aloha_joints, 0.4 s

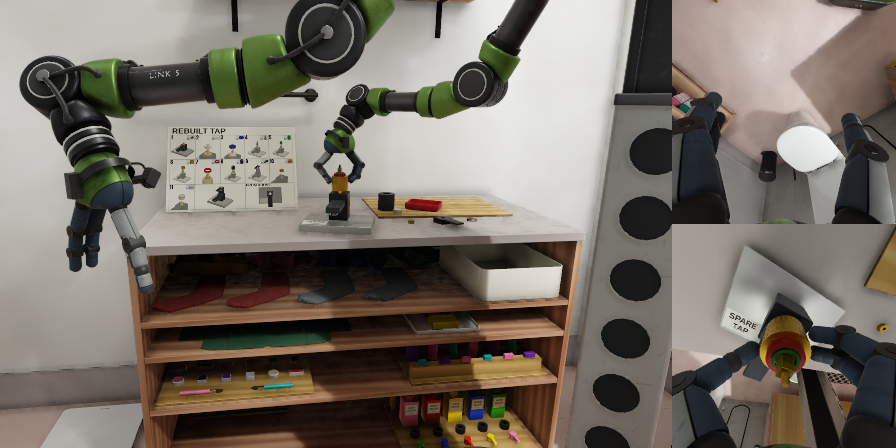R joints 4 22 68 37 -74 109, 633 -195 126, 0 -1 -100, -48 -88 1, 47, tips 0 -32 130, 12 32 131, -12 32 131. L joints 41 32 52 -27 -114 -45, 443 593 129, 0 0 -100, -100 0 0, 126, tips 0 75 145, 12 -74 147, -12 -74 147. Torso joints 782. Base. Camera -142 906 344, 56 -79 -24, -81 -58 1
[0.712, 0.565, 0.900, -0.475, -1.986, -0.790, 1.00, 0.000, 0.075, 0.145, 0.012, -0.074, 0.147, -0.012, -0.074, 0.147, 0.069, 0.385, 1.182, 0.645, -1.298, 1.906, 0.37, 0.000, -0.032, 0.130, 0.012, 0.032, 0.131, -0.012, 0.032, 0.131, 0.782, 0.000, 0.000, 0.000]

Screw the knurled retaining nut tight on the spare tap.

[0.712, 0.565, 0.901, -0.475, -1.986, -0.790, 1.00, 0.000, 0.075, 0.145, 0.012, -0.074, 0.147, -0.012, -0.074, 0.147, 0.071, 0.605, 0.824, 0.630, -1.741, 1.131, 0.32, 0.000, -0.029, 0.130, 0.012, 0.028, 0.130, -0.012, 0.028, 0.130, 0.782, 0.000, 0.000, 0.000]
